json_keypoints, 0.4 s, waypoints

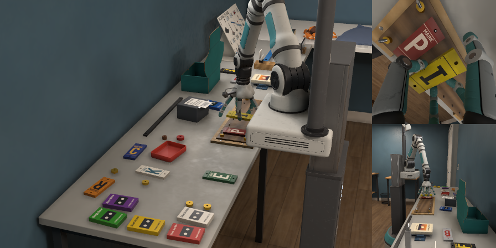R 316 -346 81, 0 0 -100, 0 -100 0, 53, tips 0 -35 147, 90 -30 145, 21 27 146, -21 27 146, -89 -29 145. Base. Camera -225 1868 1078, 31 -85 -42, -94 -34 -1
{"arm": {"points": [316.5, -345.7, 200.7, 316.1, -309.5, 80.6, 316.3, -382.5, 80.8], "thumb": [0.0, -35.1, 146.6], "index": [90.4, -29.5, 144.9], "middle": [20.7, 27.3, 145.5], "ring": [-20.6, 27.4, 145.9], "little": [-88.8, -28.6, 144.9]}, "base": [0.0, 0.0, 0.000]}

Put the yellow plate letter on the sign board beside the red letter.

{"arm": {"points": [318.4, -346.1, 191.5, 317.1, -316.9, 71.5, 317.3, -374.8, 71.4], "thumb": [0.0, -17.9, 139.9], "index": [90.3, -29.5, 145.0], "middle": [21.7, 14.5, 141.8], "ring": [-22.2, 14.3, 142.6], "little": [-88.9, -28.6, 144.8]}}
